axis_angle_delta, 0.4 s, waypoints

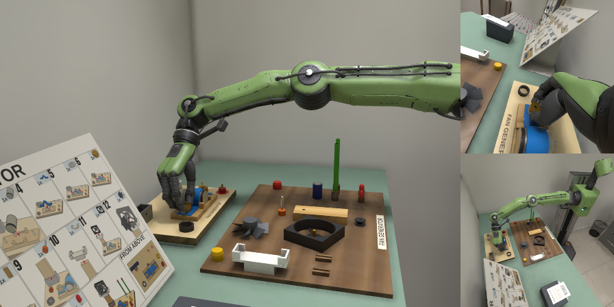R 342 -731 60, 2 15 -99, 100 -10 0, 15, tips 15 30 124, 24 62 125, 6 60 124, -10 41 58. Base. Camera 1083 -176 428, -83 -48 -27, -49 87 -3

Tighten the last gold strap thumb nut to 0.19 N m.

position: -0.1 0.0 -0.1; rotation: 0.59 -0.16 -0.79 26.4; gripper: 0.1; thumb: 0.3 2.3 -0.9; index: -0.2 -1.3 -0.5; middle: -0.1 -1.0 -0.4; ring: 0.0 0.0 -0.1
base: 0.0 0.0 0.0
